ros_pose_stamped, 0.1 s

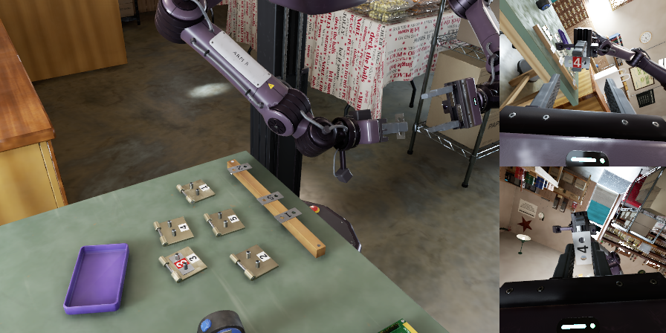R 462 -163 151, 22 97 -12, -87 14 -47, 24. L 475 -57 160, -21 -98 -1, -50 10 86, 66. Camera 974 -957 636, -66 51 -55, 61 79 0
right_pose: {position: {x: 0.4617, y: -0.1630, z: 0.1508}, orientation: {x: -0.596, y: 0.453, z: 0.276, w: 0.603}}
right_gripper: {position: 0.0239}
left_pose: {position: {x: 0.4755, y: -0.0574, z: 0.1603}, orientation: {x: 0.661, y: -0.260, z: 0.114, w: 0.694}}
left_gripper: {position: 0.0656}

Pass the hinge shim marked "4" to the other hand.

right_pose: {position: {x: 0.4578, y: -0.1464, z: 0.1558}, orientation: {x: -0.579, y: 0.422, z: 0.288, w: 0.636}}
right_gripper: {position: 0.0149}
left_pose: {position: {x: 0.4706, y: -0.0842, z: 0.1604}, orientation: {x: 0.665, y: -0.249, z: 0.117, w: 0.694}}
